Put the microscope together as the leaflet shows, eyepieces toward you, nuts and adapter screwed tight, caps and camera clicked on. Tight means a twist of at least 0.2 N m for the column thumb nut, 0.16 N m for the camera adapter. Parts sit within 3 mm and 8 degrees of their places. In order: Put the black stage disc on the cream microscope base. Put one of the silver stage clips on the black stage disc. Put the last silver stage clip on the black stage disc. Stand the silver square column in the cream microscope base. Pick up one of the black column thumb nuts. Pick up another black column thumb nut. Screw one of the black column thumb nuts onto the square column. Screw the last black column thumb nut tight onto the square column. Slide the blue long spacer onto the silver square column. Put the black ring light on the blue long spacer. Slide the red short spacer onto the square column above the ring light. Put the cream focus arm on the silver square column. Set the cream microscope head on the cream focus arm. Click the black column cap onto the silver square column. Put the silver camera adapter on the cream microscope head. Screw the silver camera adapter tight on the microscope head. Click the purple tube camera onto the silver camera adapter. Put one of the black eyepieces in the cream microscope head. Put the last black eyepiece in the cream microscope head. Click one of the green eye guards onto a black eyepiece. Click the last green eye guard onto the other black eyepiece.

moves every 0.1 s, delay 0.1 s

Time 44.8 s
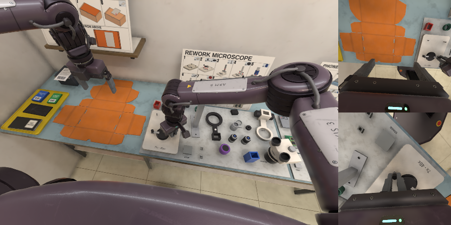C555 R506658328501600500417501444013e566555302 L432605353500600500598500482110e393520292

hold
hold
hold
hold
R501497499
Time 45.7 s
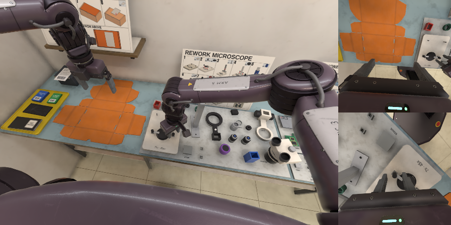C555 R506654328500600500418500443042e568553302 L432605353500600500598500482110e393520291

R516452507500483500500e511460495
R520449509500478500500e511453491
R523447511500475500500e511456488
R524447512500474499500
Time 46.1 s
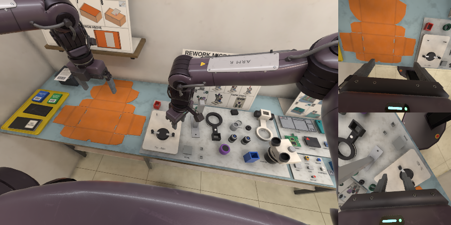C555 R511637331500600500431500428042e574537299 L432605353500600500598500482110e393520292

R526449512500474499500
R527453513499475500500e508467484
R530464515499476500500e506472485
R531477515500478500500e506483489
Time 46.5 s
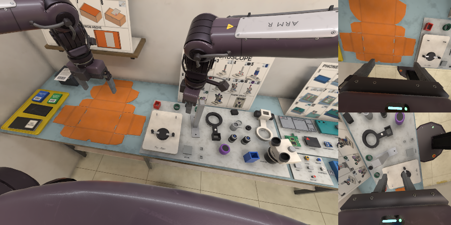C555 R524612337500600500468500405042e579520292 L432605353500600500598500482110e393520292

R526493513500484500500e504494495
R519505509500490500500
R511512504500495500500
R504512500
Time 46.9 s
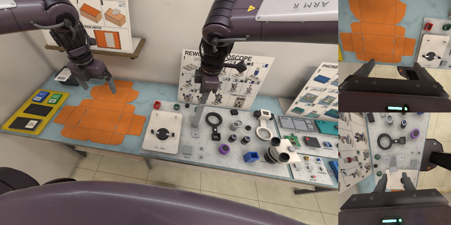C555 R535607343500600500494500400042e582516288 L432605353500600500598500482110e392520292

R501507499
hold
hold
hold
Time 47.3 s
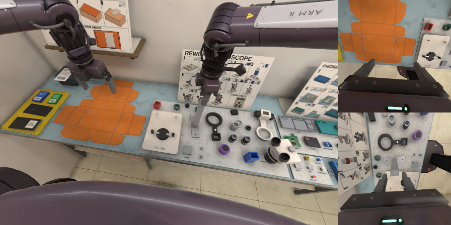C555 R536611344500600500495500400042e583518289 L432605353500600500598500482110e392520291

R501505499
R501511499
R501520498
R500525498
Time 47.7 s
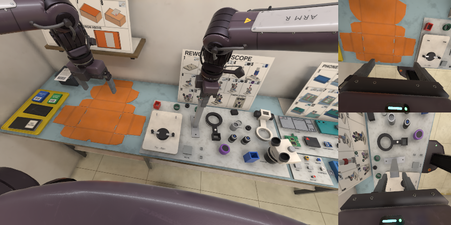C555 R536613344500600500495500400042e583519290 L432605353500600500598500482110e392520292

R500521499
R501511499
R501504498
hold
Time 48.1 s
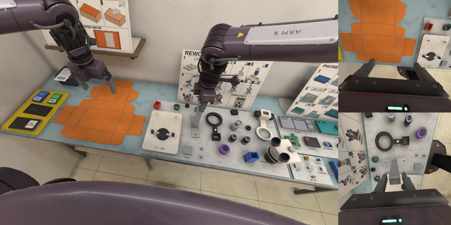C555 R536622343500600500495500400042e583524292 L432605353500600500598500482110e392520291

hold
hold
R501499499501500500474
hold
hold
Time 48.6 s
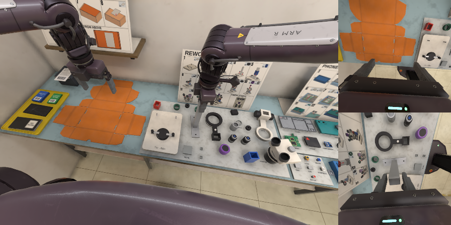C555 R536622343500600500495500400042e583524292 L432605353500600500598500482110e392520291

hold
hold
hold
hold
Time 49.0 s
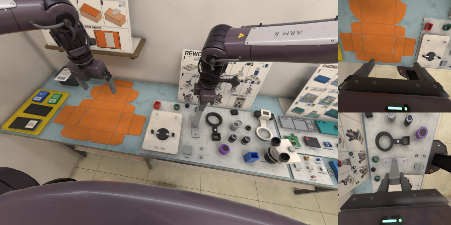C555 R536622343500600501495501400028e583524292 L432605353500600500598500482110e392520292

hold
hold
R500493499
R500486499500499500500
R495479501500493500500
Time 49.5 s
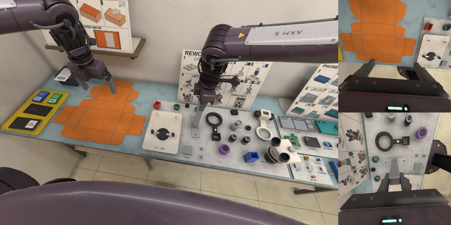C555 R536622343500600500495500400028e583523292 L432605353500600500598500482110e392520291

R489476502500487500500e484486499
R479477505501478500500e475485501
R472481508501470500500e469488503
R467485509501464500500e463491504
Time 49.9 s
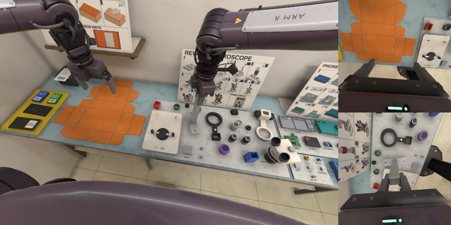C555 R530613345500600500516500401028e577517291 L432605353500600500598500482110e392520291

R465486510501461500500e459492503
R465487510501460500500e457494502
R465487510501461501500e457496500
R468490509501464500500e460499498
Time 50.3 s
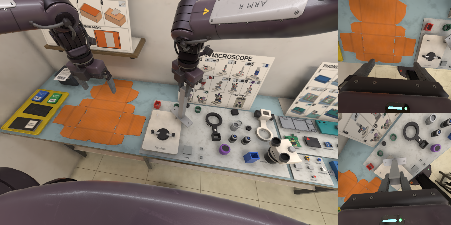C555 R515607350500600500568500427028e561513292 L432605353500600500598500482110e393520291

R472492508501468500500e465504500
R478496506501474500500e473510503
R483501504500480500500e478513503
R489505502500486501500e484512504
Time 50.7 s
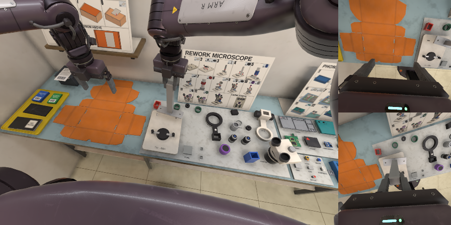C555 R502604355500600501595500468028e547514292 L432605353500600500598500482110e393520291

R495507501501493501500e491511505
R499504499501497500500
R501500497500499500500
R501498497
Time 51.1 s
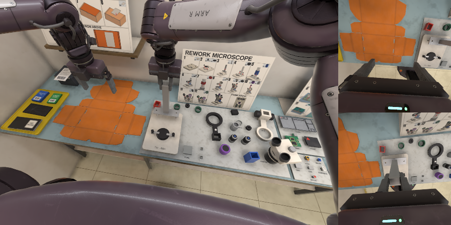C555 R498607356500600501598500482028e543517293 L432605353500600500598500482110e393520291

hold
hold
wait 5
R502498498
hold
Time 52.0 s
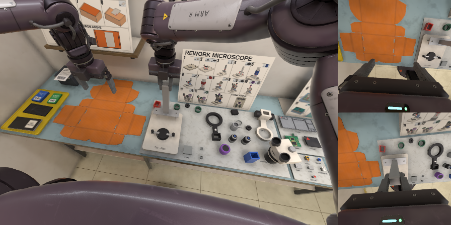C555 R498607356500600500598500482028e543517293 L432605353500600500598500482110e393520291

hold
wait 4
R501499498
R501501498
R501503498
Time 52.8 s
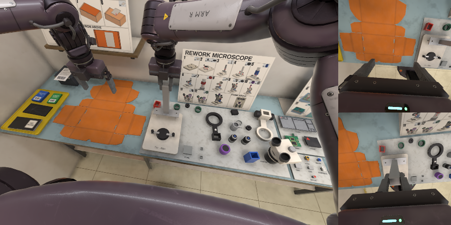C555 R498608356500600500598500482028e543517293 L432605353500600500598500482110e393520291

R501504498499500500500
R501504498
R501503498
R501503498e499509504
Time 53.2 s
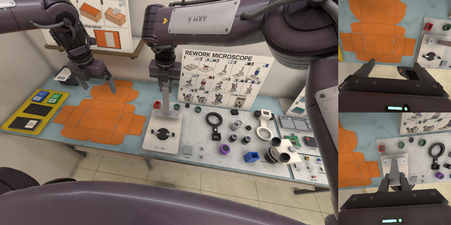C555 R498610356500600499598500482028e543519294 L432605353500600500598500482110e393520291

R501503498e499511505
R502504498e498508503
R502503499
R502503499
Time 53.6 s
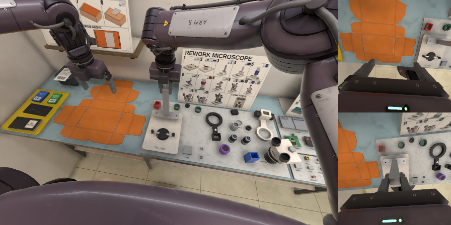C555 R498613356500600500598500482028e544522295 L432605353500600500598500482110e393520291

R501503499
R501504499
R501504499
R501503498
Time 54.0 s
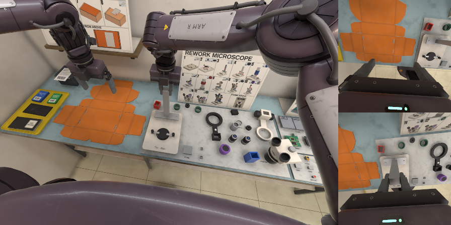C555 R499615356500600499598500482028e543523296 L432605353500600500598500482110e393520291

R501503497e499510504
R501503497
hold
hold
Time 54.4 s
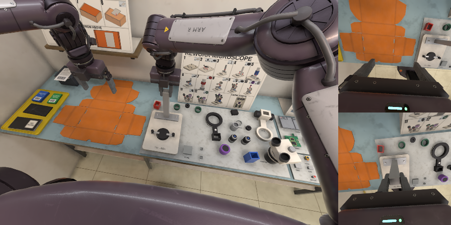C555 R498617356500600500598500482028e544526297 L432605353500600500598500482110e393520291

R501501498500500500515 L501499498500500500460
R501501498500500500512 L501499499500500500460
L501499499500500500460
hold
L501499499500500500460
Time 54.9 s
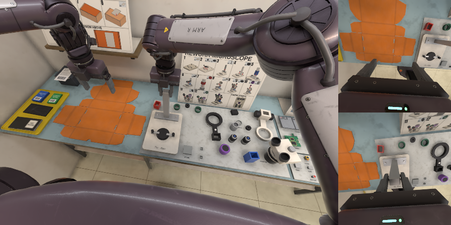C555 R498617356500600500598500482039e544526297 L432605353500600500598500482093e393520292

L501499498500500500460
L501499498501500500468
hold
hold
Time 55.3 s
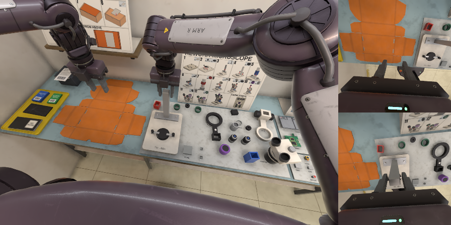C555 R498618356500600500598500482040e544526297 L432605353501600500598499482040e393520291

hold
R502498499 L502499499500499501500
R502491499 L509499497500497500500
R502481498 L518499495500493499500
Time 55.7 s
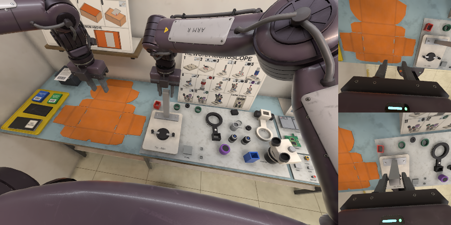C555 R499617356500600499598500482040e544526297 L433605353500600500599500483040e393520291

R503468498 L530499493500488498500
R509462497500503501500 L542498491500485497500
R529475494500511503500 L551498489500482496500
R550492491500518504500 L558499488499479496500e519497517
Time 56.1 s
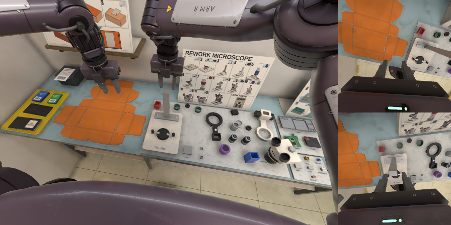C555 R502604356499600500597501478040e546519295 L448605350504600500600496502040e396520295

R560500491500521505500 L561499489499478495500e522497518
R561503490499522505500 L560499489499477495500e523500519
R557507489499522505500 L558499488498477495500e525501520
R554512490499522505500 L557499488498478495500e528502520
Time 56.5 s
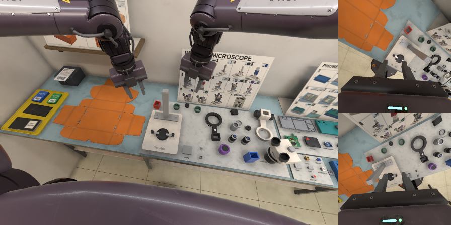C555 R523604352492600501587507451040e574517292 L470605345509600501594491532040e404519302

R553517490498522505500 L557502491497477494500e531505521
R553523491497521506500 L557506495496476494500e534509522
R551528492497521506500 L554514504496475494500e535514522
R550531492497521505500 L548523513496473494500
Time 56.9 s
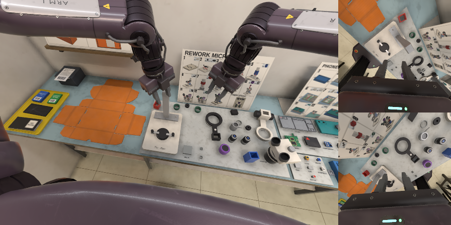C555 R550613348483599503561513422040e597524284 L499607342518598501573486567040e418521311

R548531492497521505500 L538531522495474494500
R547531491496521505500e525521482 L528537530495476494500
R547531492496521506500e520520484 L521540534495477495500
R547531492495521506500 L517541535495478495500
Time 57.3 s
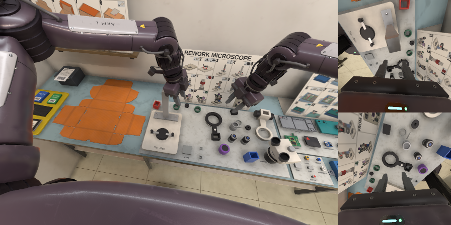C555 R572627344476597504531512406040e611534274 L515622352525597501541488590040e431532319

R547531492495520505500 L516541536496479495500
R545531492495519505500 L515540535495479495500
R541529492495518505500 L513537531495481495500
R535526493496515504500 L510534527496485496500
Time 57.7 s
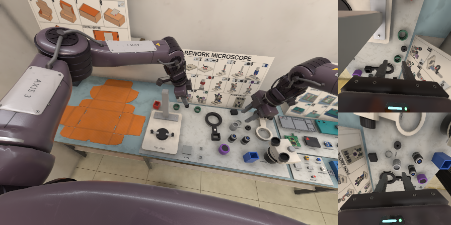C555 R592642340468595505500505400040e618544267 L524640367532595501509496599040e443547323

R526523494497512503500 L507529521498489497500
R519521496498509502500 L503525515499491498500
R511517497499505501500 L500519509499494499500
R505512499499502501500 L499513504
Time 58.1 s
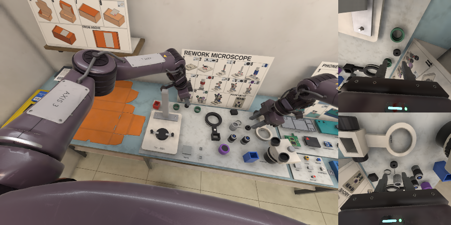C555 R604653338465593506483500401040e619551266 L528653376535594502493500600040e454559322

R501506499 L499506501
L498501499
L498499498
hold
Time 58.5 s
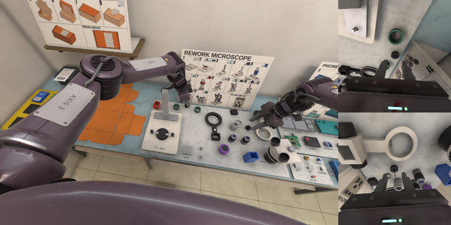C555 R605656338464593506483500402040e618553267 L528656377535594502492500600040e457562321

hold
hold
R498499500 L497499499
R497498500 L496499499
R497498499
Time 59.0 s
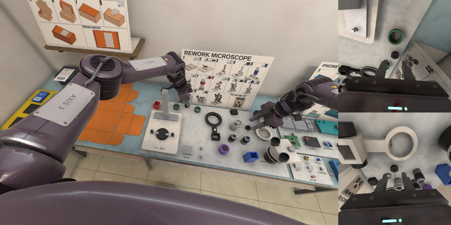C555 R604656339464593506483500402040e618553267 L528656377535594502492500600040e457562321

L498499498
hold
hold
L498504498
L498509498
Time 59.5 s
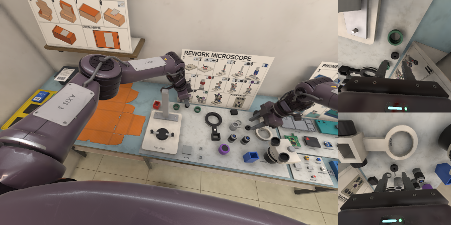C555 R604655339464593506483500402040e618553267 L528656377535594503492500600040e456562321

L499514498
L499516498
L499514498
L498509499
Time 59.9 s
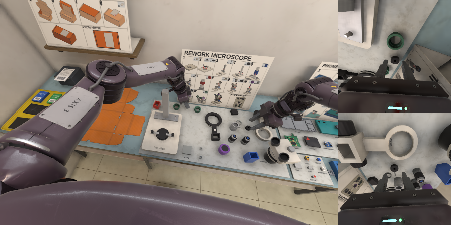C555 R604655339464593506483500402040e619553267 L528661377535594502492500600040e459566320

hold
L498500498
hold
hold
L498499498500499500475
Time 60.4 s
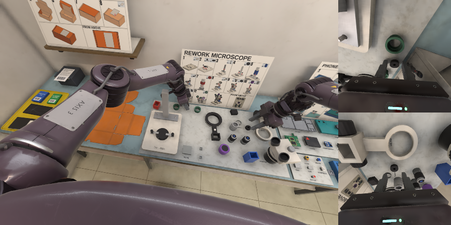C555 R604655339464593506483500402040e618553267 L528664377535594502492500600040e460567319

hold
hold
hold
hold
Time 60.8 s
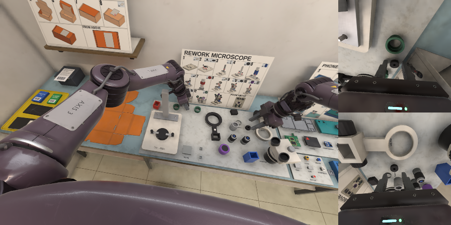C555 R604655339464593506483500402040e618553267 L528664377535594503491500600040e460568319

hold
hold
hold
L499495498
